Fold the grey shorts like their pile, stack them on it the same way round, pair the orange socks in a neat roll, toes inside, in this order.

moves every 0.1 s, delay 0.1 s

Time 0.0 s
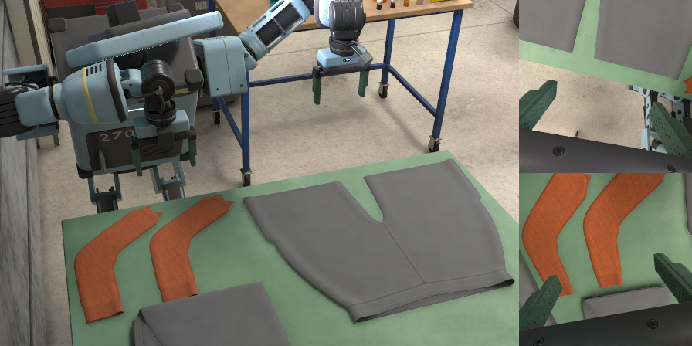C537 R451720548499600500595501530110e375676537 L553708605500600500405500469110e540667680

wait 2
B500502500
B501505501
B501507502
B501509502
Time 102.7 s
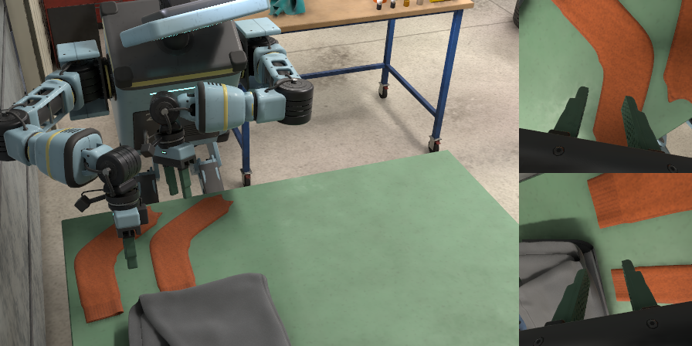C537 R435751505505596471470529591040e364702557 L455750561512595472427527562041e523703594

R491503497503500502500 L492502502501487506500
R491503497502500502500 L492502502501488506500
R491503497502500503500 L492501501501488505500
R492504498503500503500 L492501502501487505500
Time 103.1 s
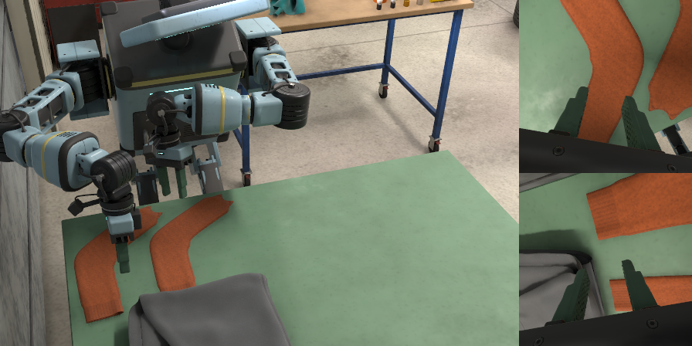C537 R431752503502597475469524592040e364703557 L451751562508597475414519547041e521705593

R493504498503500502500 L491502502502487505500e495502499
R493504497502501502500 L491502502502487504500e494501499
R492503497502501502500 L492502502502486504500e494502499
R493503498502500502500 L492502503502486504500
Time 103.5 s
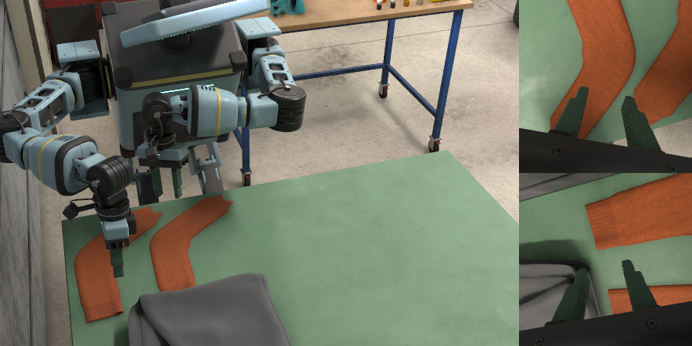C537 R427754502498598479468519593040e364703556 L447752563506598479405512529041e518706593

R494504499502500502500 L491502502502487503500
R494505498502500502500 L491503502503487503500
R494504498502500502500 L491503502503486503500
R494505498503500502500 L491504502503485503500
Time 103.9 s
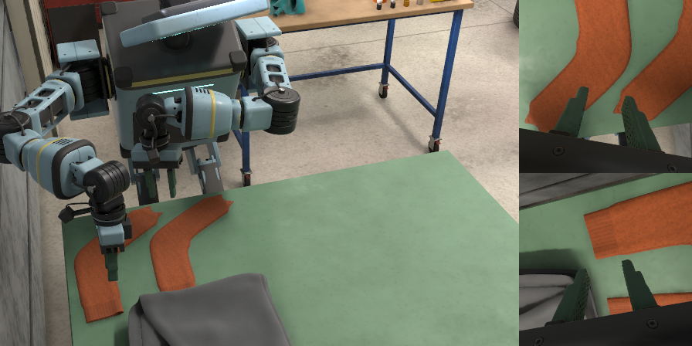C537 R424755501495598482468515594040e365704556 L443753564505599485401507508041e514708592

R494505498503500502503 L492504502503486503500
R495505498502500502500 L492505502503486503500
R495505498501500502500 L491506502503485503500
R494506498502500502500 L490507503504485503500
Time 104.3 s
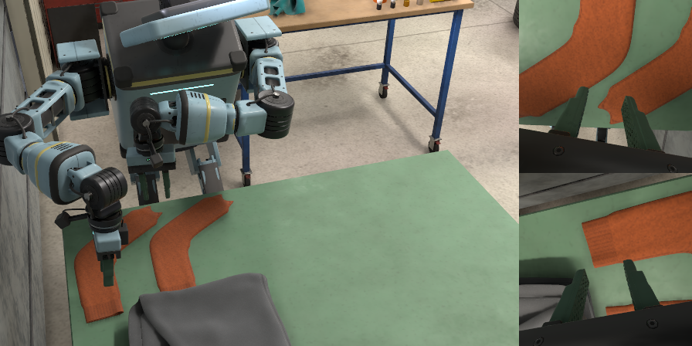C537 R422757500492599486468511594043e366705556 L439754565504599490401502486041e510711592

R494506498502501502500 L490507502504485503503
R495506499502501502500 L491507502503484503500
R496506499 L491508502503484503500
R496507498502500501500 L490509502503485503500e494505500
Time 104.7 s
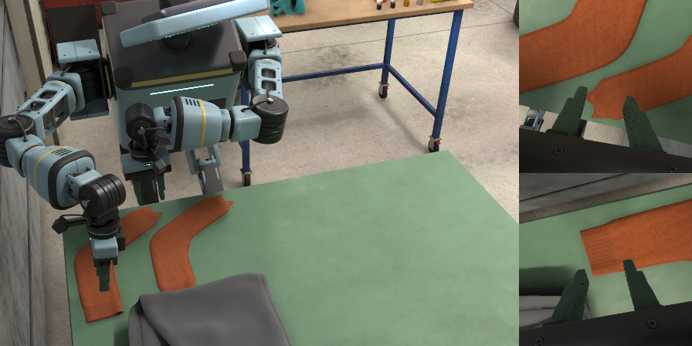C537 R419760499489599489468507595043e367706556 L435758566501600497407500463044e507714592

R495507498502500502500 L489509502504484504500
R496507499502500502500e504499499 L490509502504483504500
R496507499501501501503 L490510502504484503500
R496507499501501501500 L490510502503484503500
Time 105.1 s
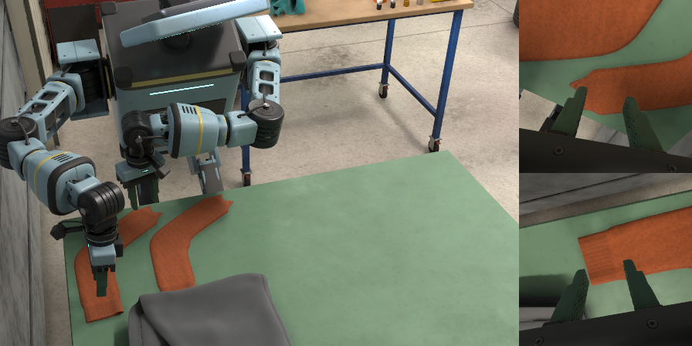C537 R417763499486599492468504595043e368707555 L431762567496600502419498441044e504718592

R496508499502500502500 L489510502503483503500
R497508499 L489510501504483503500
R497507499501501501500 L490509501504484503500
R498504499 L494506501502490502500
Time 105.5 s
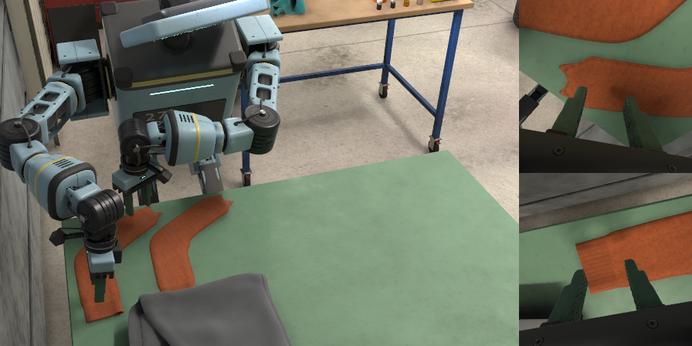C537 R416766498484599494469501595046e369708555 L426766567491599507437499422044e502722592

hold
hold
hold
R500503500 L500503500
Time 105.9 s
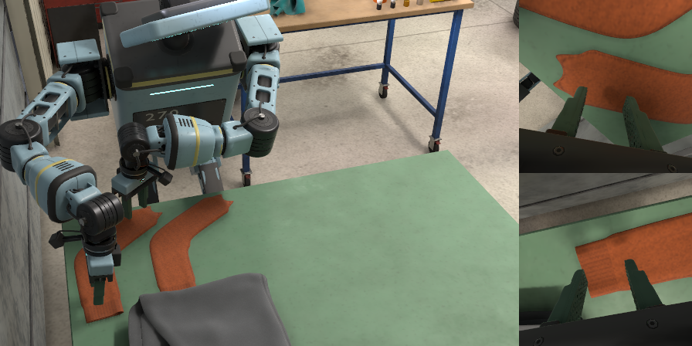C537 R415767498484599494469500595046e369708555 L424768568489599508444500417044e501724592

R501506501 L500506500
R501509501 L500508500
R501510501 L500510499
R502510500 L500511500
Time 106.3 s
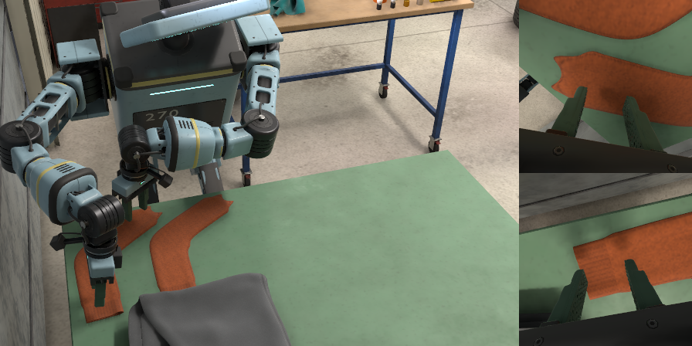C537 R416770498484599494469500595046e369710555 L424770568489599507444500417044e501725593

R502510500 L500511500
R501510501 L500511500
R501510501 L500510500
R501509500 L500509500e500501500
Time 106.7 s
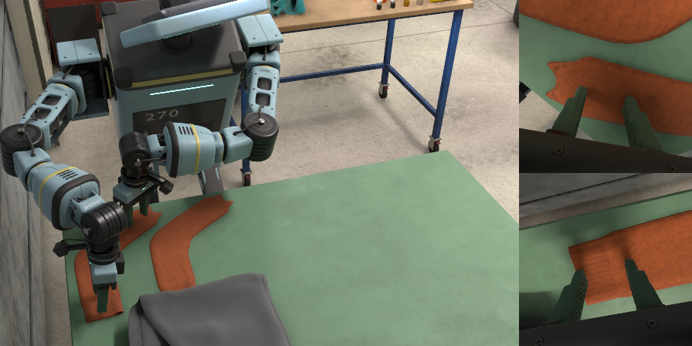C537 R416774498484599494469500595046e370712555 L424775568489599508444500417044e501728593

R501507500 L500508500
hold
R501502501500500500497
R501502500500500500496
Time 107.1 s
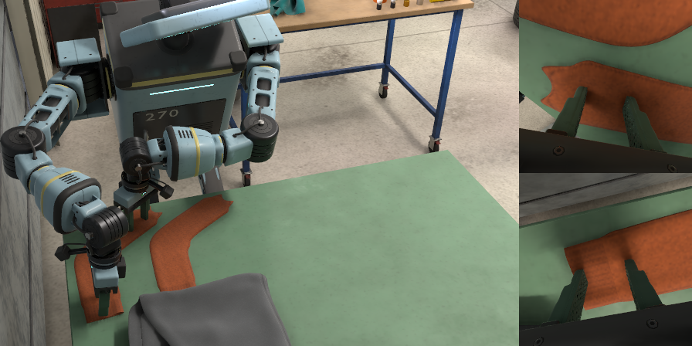C537 R417777499484598494469501595046e370713555 L424778568489599507444500417044e502728593

R500502500
R500502500501500500503
hold
hold
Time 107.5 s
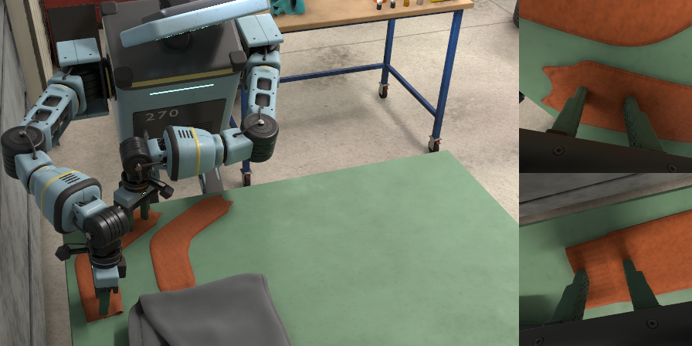C537 R417777499484599495470500595042e370713555 L424778568489599507444500417044e502728593

hold
R499502501500500500496 L500502499500500500496
R499502502 L499502498
R499502503500500500496 L498502497500500500496
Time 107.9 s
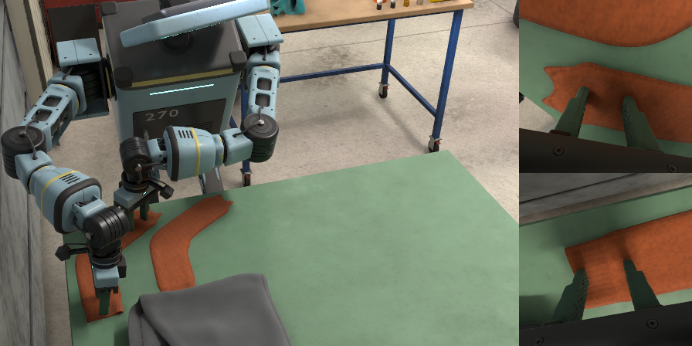C537 R417777499484599495470500595041e370713555 L424778568489599507444500417040e502728593

R499502503500499500496 L498502497
R498502503500499500496 L498502497500500500496
R498502503501500500496 L498502497
R498502502501501500496 L498502497500500500496
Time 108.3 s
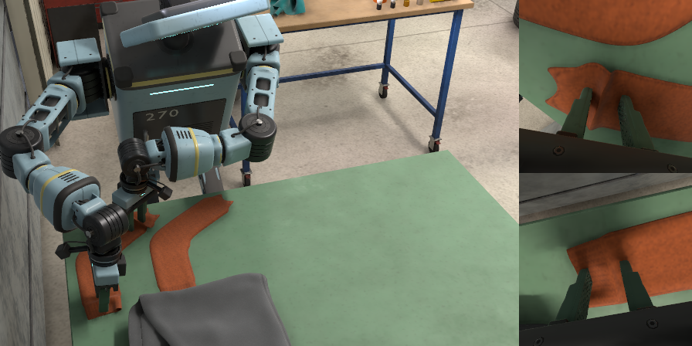C537 R416777500484599494469500595033e368713555 L424778567489599508444500417032e500728593

R499502502500500500496 L499502497
R499502503500500501496 L499502497500500501496
R498502503500500501496 L498502496
R498502503500500500496 L498502497500500500496
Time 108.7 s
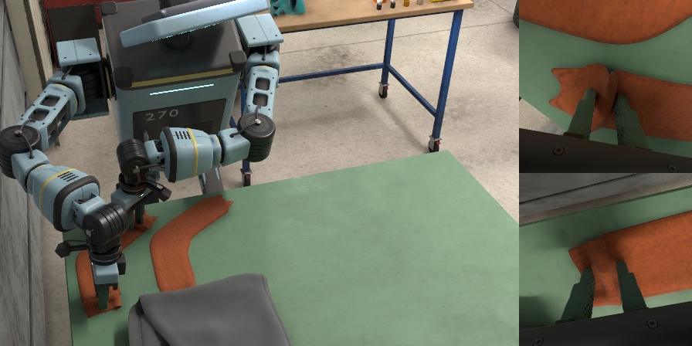C537 R416777501483598494469500595025e368713555 L423778566488599508444500417024e499728593

R498502503501500500496 L498502497
R499502504501500500496 L498502496500500500496
R499502504500500500496 L498502496
R498502503500500500496 L498502497500500500496
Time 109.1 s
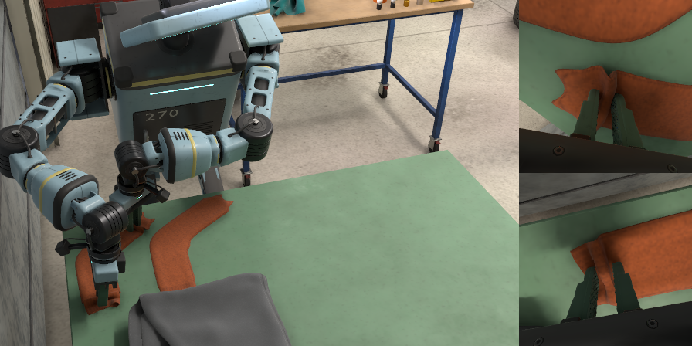C537 R416777503484599494469500595017e367713555 L422778564488599508444500417016e498728593

R499502501500500500496
R499502500501500500496 L500502499500500500497
R499502500501500500497
R499502500500500500497 L501502500500500500497
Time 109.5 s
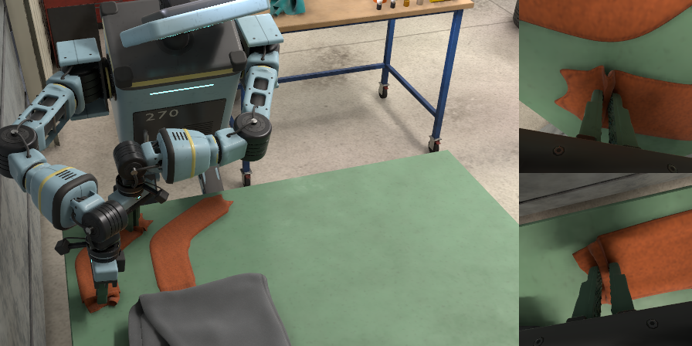C537 R415777503484599495469500595010e366713556 L422778564488599508444500417009e497728593

hold
R499502500500500501497 L500502499500500500497
hold
hold
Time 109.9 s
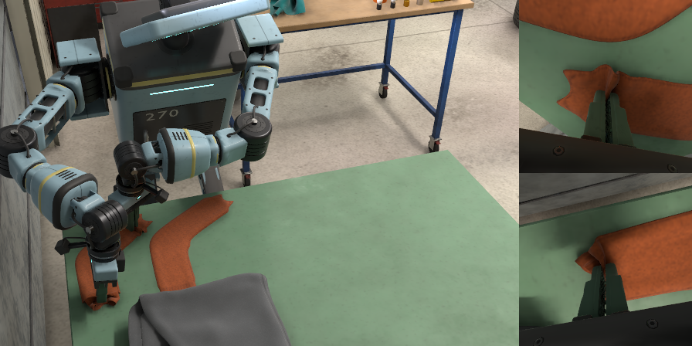C537 R415777503483598494469500595004e365713556 L422778564488599507444500417004e497728593

R500495500e502494499 L501496500501500501506
R501489500501500499500 L503489501502500502500
R503486501 L504486501502500502500
R503486502500501499500 L504486502502500502500
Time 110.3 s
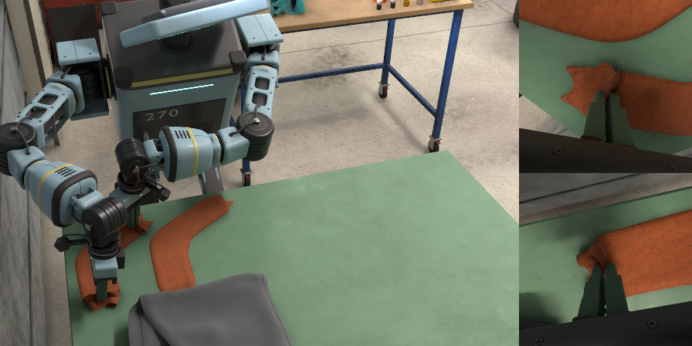C537 R416774503484599495469500595004e366711556 L423775564486599509444500417004e499727593

R504486501 L504486502501500502500
R504486501 L506486501501501501500
R505487502501500499500 L506487502501501501500
R505488503 L506488503
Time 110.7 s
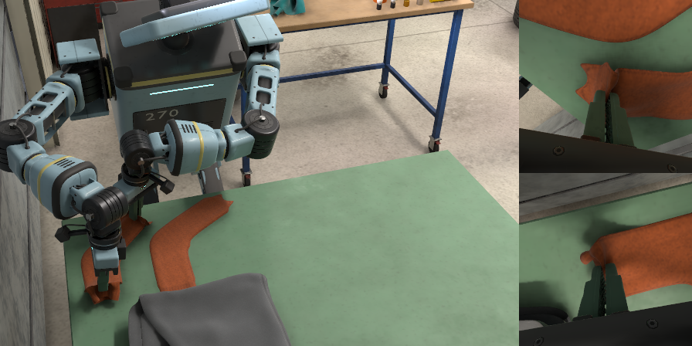C537 R417768504485599495470500595004e366709556 L425768565484598511443500418004e501725593

R505489502500501499500 L507489503501500501500
R506489502500501499500 L507489502
R506490503501501499500 L507490502500501500500
R506490504501501498500 L508490503
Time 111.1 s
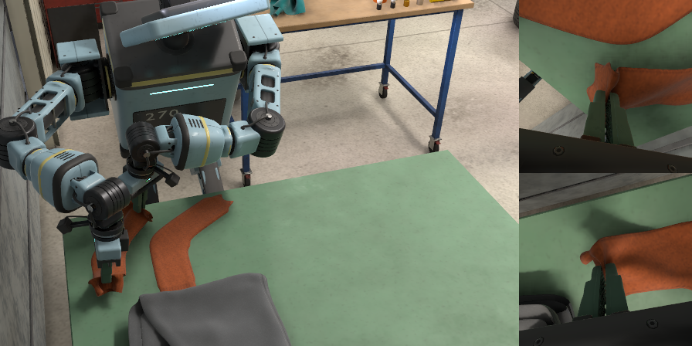C537 R420763505487599496471500596004e367707556 L428764566483598512443500418004e505724592

R507490504 L509490504
R508491505500500499500 L509491505500501499500
R509491506500501498500 L510492506e511493500
R509491506501501498500 L511492506500501499500
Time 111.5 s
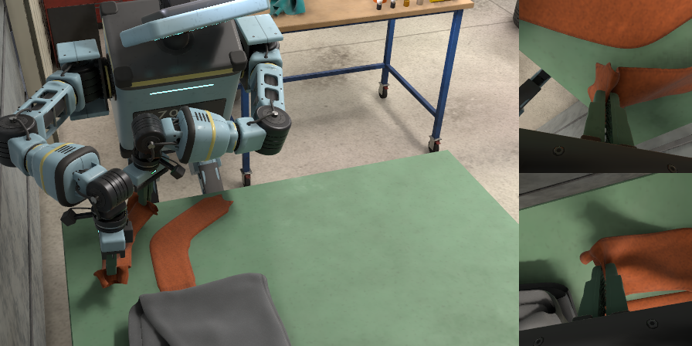C537 R423759507489599496472500596004e367705556 L432759568484598511442500419004e508722592

R510491506501501498500e503494500 L511491507500501499500
R511492507501501498500e502492501 L512492507499501499500
R511492508501501498500e501496501 L513492508499501498500
R511493509500501497500e500499500 L513492509499501498500
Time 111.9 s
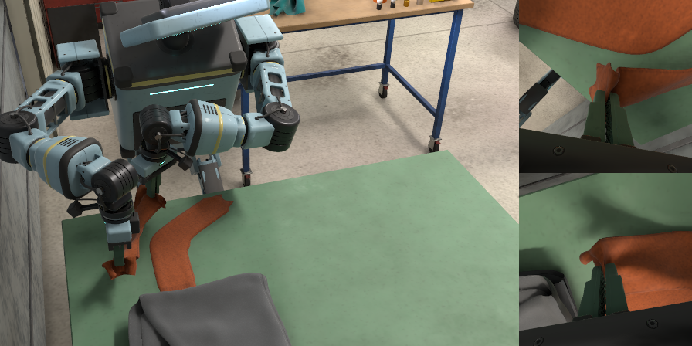C537 R428754511492600498473500596004e369703556 L438755571486598510440500420004e515719593

R512494510501501497500e501498500 L513493509499501498500e513490501
R513492509501501497500 L514493509499501498500e517484502
R514493510 L515494510499501498500e515486502
R514494511501501498500 L516494510498501497500
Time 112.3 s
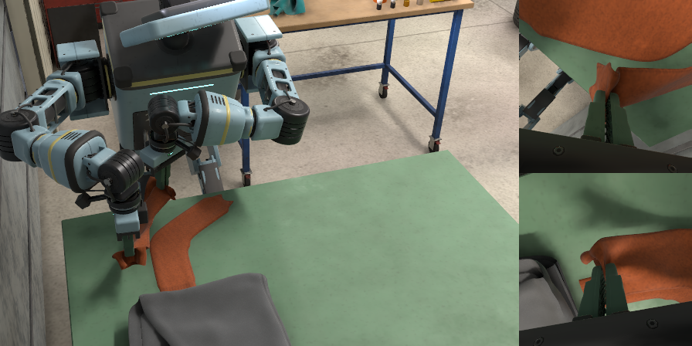C537 R433752515496600499475500597004e369702556 L443752575489599508439500420004e520715593

R514495511501501497500 L516494511498501497500
R513495510501501497500 L515495510498501497500e512489503
R509497507 L510497506e508490502
R503499502500500499500 Le503495501
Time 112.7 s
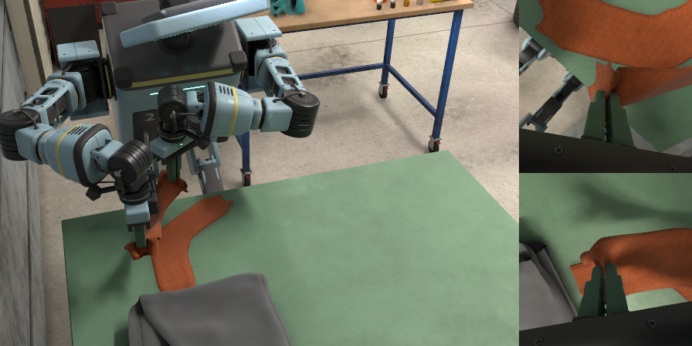C537 R439749519499600500476500597004e371701555 L449750579493600505438500421004e526711594

hold
hold
hold
hold
